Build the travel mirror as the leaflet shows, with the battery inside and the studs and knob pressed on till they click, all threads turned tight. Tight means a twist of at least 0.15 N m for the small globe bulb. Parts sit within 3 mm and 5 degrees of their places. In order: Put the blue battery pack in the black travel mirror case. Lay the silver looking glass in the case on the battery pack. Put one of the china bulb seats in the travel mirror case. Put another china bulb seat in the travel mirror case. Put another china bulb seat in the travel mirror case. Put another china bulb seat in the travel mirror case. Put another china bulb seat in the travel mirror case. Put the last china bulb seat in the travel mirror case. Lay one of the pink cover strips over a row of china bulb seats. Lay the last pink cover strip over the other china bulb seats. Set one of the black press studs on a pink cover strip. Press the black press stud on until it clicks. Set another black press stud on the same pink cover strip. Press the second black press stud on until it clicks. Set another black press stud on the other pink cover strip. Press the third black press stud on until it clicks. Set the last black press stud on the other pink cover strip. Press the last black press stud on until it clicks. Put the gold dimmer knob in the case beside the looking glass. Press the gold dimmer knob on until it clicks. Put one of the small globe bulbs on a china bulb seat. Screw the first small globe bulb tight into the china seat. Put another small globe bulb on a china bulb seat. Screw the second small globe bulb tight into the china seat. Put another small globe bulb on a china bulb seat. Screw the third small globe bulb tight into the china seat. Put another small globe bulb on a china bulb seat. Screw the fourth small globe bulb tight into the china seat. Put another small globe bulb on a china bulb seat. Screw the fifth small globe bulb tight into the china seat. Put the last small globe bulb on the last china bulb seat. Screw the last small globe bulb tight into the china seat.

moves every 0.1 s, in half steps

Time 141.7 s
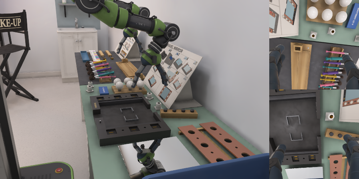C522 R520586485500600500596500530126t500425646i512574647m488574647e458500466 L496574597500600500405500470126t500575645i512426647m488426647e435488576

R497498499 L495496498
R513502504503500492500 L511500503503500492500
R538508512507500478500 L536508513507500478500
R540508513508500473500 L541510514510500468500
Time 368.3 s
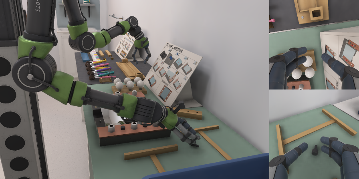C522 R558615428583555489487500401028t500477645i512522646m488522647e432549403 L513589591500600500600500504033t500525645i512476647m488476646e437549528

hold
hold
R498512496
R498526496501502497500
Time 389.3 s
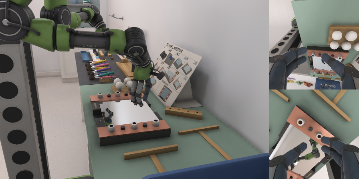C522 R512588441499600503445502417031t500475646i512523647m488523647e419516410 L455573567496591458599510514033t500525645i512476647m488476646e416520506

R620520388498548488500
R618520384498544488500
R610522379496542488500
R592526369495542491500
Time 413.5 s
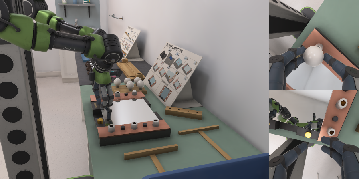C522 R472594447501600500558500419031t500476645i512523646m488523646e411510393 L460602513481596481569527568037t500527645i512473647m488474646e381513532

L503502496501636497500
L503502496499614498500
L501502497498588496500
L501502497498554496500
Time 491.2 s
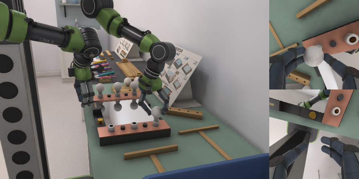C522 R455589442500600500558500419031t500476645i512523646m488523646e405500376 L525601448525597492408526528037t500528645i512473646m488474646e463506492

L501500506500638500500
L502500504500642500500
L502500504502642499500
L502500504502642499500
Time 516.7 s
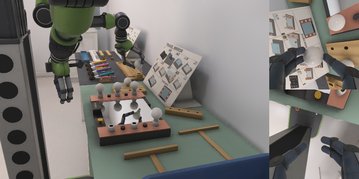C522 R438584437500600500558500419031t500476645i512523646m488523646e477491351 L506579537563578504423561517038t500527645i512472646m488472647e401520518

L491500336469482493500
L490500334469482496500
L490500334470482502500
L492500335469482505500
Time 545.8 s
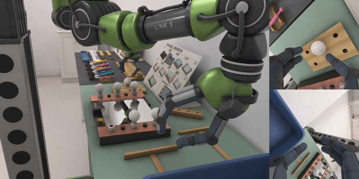C522 R520556338437577512425436514031t500476645i512523646m488523646e478514391 L494600566477597511587526459051t500534645i512467647m488466647e420522522

hold
hold
hold
L499516503
L501532502
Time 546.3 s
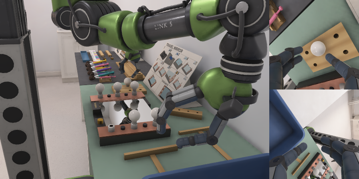C522 R520556338437577512425436514031t500476645i512523646m488523646e478514391 L493601566477597511588526459051t500534645i512467647m488466647e420522521

L501546502498502501500
L501550502
L498544501
L498534501499500498500
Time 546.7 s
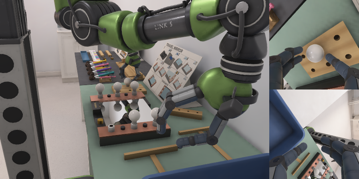C522 R520557338437577512425436514031t500476645i512523646m488523646e478514391 L494609566476596511587526459051t500534645i512467647m488466647e423522523

L498520501
hold
hold
hold
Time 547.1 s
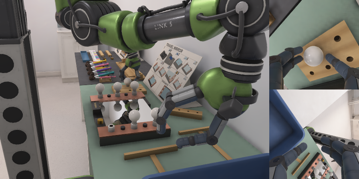C522 R520556338437577512425436514031t500476645i512523646m488523646e478514391 L494612566477597511587525459051t500534645i512467647m488466647e424522524

Lt500496501i500504500m500504500
Li500505500m500505500
Lt500495500i500505500m500505500
Lt500495500i500505500m500505500
Lt500494500i500505500m500505500
Lt500499500i500505500m500505500
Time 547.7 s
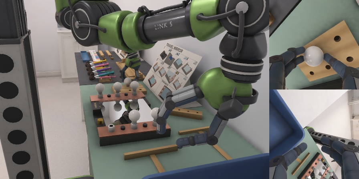C522 R520557338437577512425436514031t500476645i512523646m488523646e478514391 L494612566477597511587525459041t500529646i512472647m488471647e424522524

Lt500497499i500502499m500502499
Lt500493498i500505499m500505499
Lt500488497i500507498m500507498
Lt500489497
Li500508498m500508498
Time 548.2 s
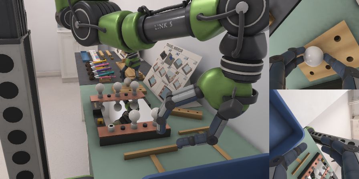C522 R520556338437577512425436514031t500476645i512523646m488523646e478514391 L494612566477597511587525459038t500528645i512473647m488472647e424522524

L498492501i500509498
L498484501m500509498
L496474502
L497466499
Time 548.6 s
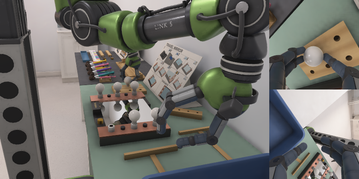C522 R520556338437577512425436514031t500476645i512523646m488523646e478514391 L494610566477597511587525459038t500527645i512473647m488472647e423522523

L497448495500502500500
L497430486500504500500
L494404471500510500500
L492386455500514500500
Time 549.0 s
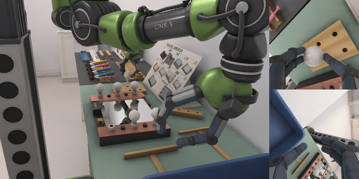C522 R520556339437577511425436514031t500476645i512523646m488523646e478514391 L494599564477597511586525456038t500527645i512473647m488472647e419522521

L490382429500518500500
L487392403500522500500
L485426372499524503500
L483460351499528503500
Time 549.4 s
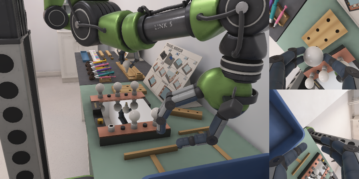C522 R520556338437577511425436514031t500476645i512523646m488523646e478514391 L492581549479597515581525447038t500527645i512473647m488472647e410521517

L481488338498530501500
L481498334497530499500
L480502332497530499500
L480502332498532501500
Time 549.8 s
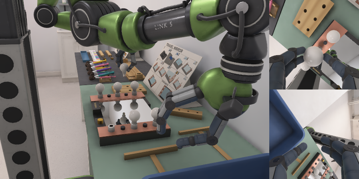C522 R520557338437577511425436514031t500476645i512523646m488523646e478514391 L490579521482597519570526434038t500527645i512473647m488472647e401520521

L480502332498532501500
L480502332497532499500
L480502332496532500500
L482502331496532500500
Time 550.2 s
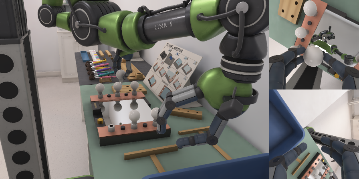C522 R520557338437577511425436514031t500476645i512523646m488523646e478514391 L487579493485596522556527422038t500527645i512473647m488472647e406520528

L479500330496530502500
L479500330498530501500
L479502330498528501500
L481508334498526501500
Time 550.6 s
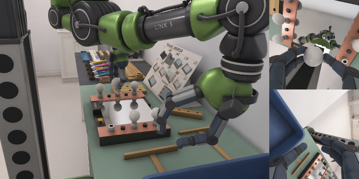C522 R520557338437577511425436514031t500476645i512523646m488523646e478514391 L484579464489596525541527413038t500527645i512473647m488472647e419522523

L482526349496524500500
L485546368496520500500
L488564400498516501500
L492572428498512501500
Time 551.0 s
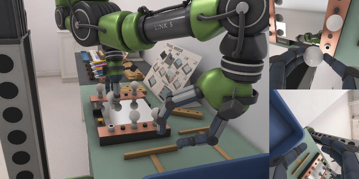C522 R520557338437577511425436514031t500476645i512523646m488523646e478514391 L482586441492596525530527408038t500527645i512473647m488472647e429521511

L493570456497508499500
L494560476497506499500
L496538488
L496518497
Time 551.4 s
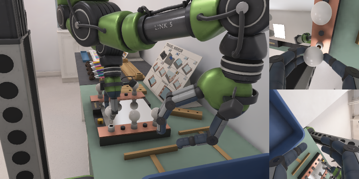C522 R520557338437577511425436514031t500476645i512523646m488523646e478515392 L482596435493596526526527407038t500527645i512473647m488472647e432520506

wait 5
L498498501
hold
hold
hold
L498500501498500501500
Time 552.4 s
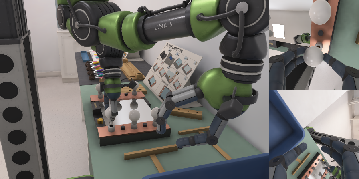C522 R520557338437577512425436514031t500476645i512523646m488523646e478514391 L482597435493597525526526407038t500527645i512473647m488472647e432520506

L498504501
L498508501
L498510501
L498510501
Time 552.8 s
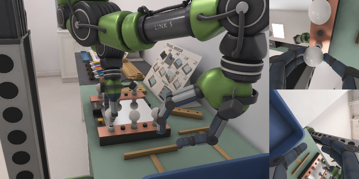C522 R520557338437577512425436514031t500476645i512523646m488523646e478514391 L482598435492597524526526407038t500527645i512473647m488472647e432520506

L498510501
L498508501
L498508501
L496510502
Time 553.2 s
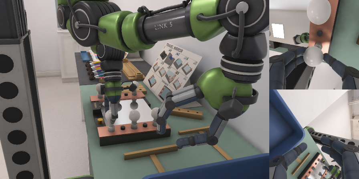C522 R520557338437577512425436514031t500476645i512523646m488523646e478514391 L482600435492597524526526407038t500527645i512473647m488472647e432520505

L496508502
hold
hold
hold
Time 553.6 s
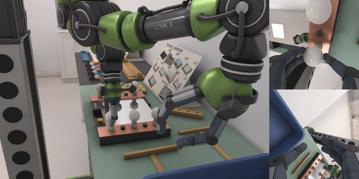C522 R520557338437577512425436514031t500476645i512523646m488523646e478514391 L482601435492597524526526407038t500527645i512473647m488472647e432520505

L497500499499520498500t500488497i500511497m500511497
L496500500499546498500
L494500501500580500500
L492500502500608500500i500511497
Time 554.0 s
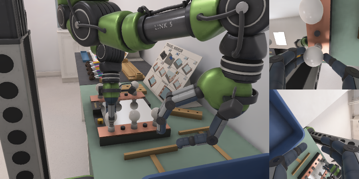C522 R520557338437577512425436514031t500476645i512523646m488523646e478514391 L482601435499597526505526403037t500527645i512473647m488473646e432519505

L492500502500626500500
L492500502500636500500
L493500504500640500500
L493500504501642502500
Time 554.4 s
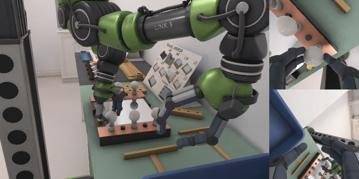C522 R520557338437577512425436514031t500476645i512523646m488523646e478514391 L481601435517596520436526427037t500527645i512473646m488473646e433519504

L494500505501642502500
L497500506501642502500
L497500506501640502500
L498500505500640500500
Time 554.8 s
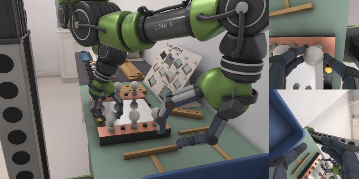C522 R520557338437577512425436514031t500476645i512523646m488523646e478514391 L481601435526596501404526499037t500527645i512473646m488473646e434519503

L498500505502640499500
L499500507502642499500
L501500506502642499500
L503500505502642499500
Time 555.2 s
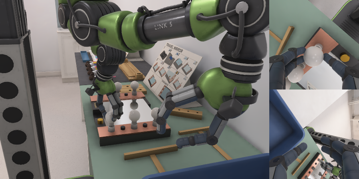C522 R520556338437577512425436514031t500476645i512523646m488523646e478514391 L481601436519596481434527571037t500527645i512473646m488473646e434519502

L504500503502642499500
L504500503502642499500
L503500501502640499500
L503500501502640499500
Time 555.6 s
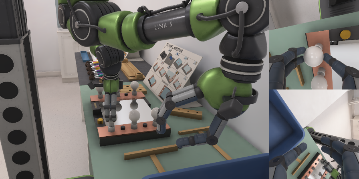C522 R520556338437577512425436514031t500476645i512523646m488523646e478514391 L482602436499597474508526596037t500527645i512473646m488473646e434519502

L502500499501642497500
L504500498501642497500
L501500497499642498500
L501500497499642498500
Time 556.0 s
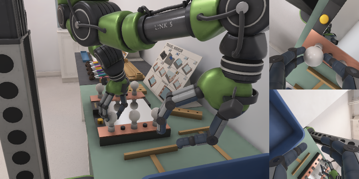C522 R520557338437577512425436514031t500476645i512523646m488523646e478514391 L482602436480597484577526559037t500528645i512473646m488473646e433519503

L500500496499640498500
L498500496499640498500
L498500496499638498500
L498500496499632498500
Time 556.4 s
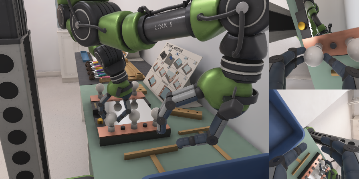C522 R520557338437577512425436514031t500476645i512523646m488523646e478514391 L482602435474597504595526483037t500528645i512473646m488473646e432519505

L498500496499610498500
L496500497499586498500
L497498499499552498500
hold
